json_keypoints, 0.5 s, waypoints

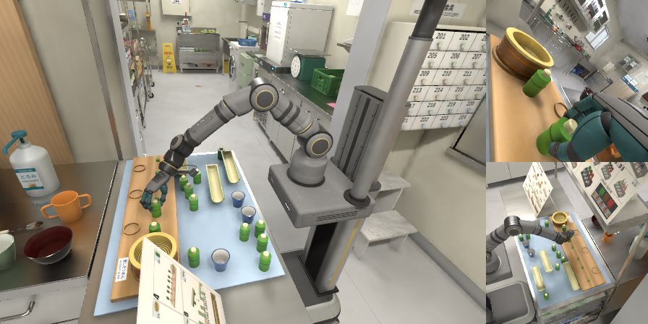R 622 42 65, 14 14 -98, 79 58 20, 26, tips 12 18 104, 18 57 106, 3 56 104. Base. Camera 534 706 651, -25 -81 -54, -97 25 6
{"arm": {"points": [604.4, 25.1, 182.3, 603.4, 28.6, 60.2, 639.7, 55.0, 69.2], "thumb": [12.5, 17.8, 104.1], "index": [18.1, 56.9, 105.5], "middle": [3.4, 55.6, 104.5]}, "base": [0.0, 0.0, 0.000]}

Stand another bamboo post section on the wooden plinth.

{"arm": {"points": [604.2, 25.1, 182.4, 595.4, 22.9, 58.4, 647.2, 60.7, 71.3], "thumb": [12.4, 8.5, 104.2], "index": [18.1, 68.9, 104.9], "middle": [3.2, 68.1, 104.9]}, "base": [0.2, 0.2, 0.000]}
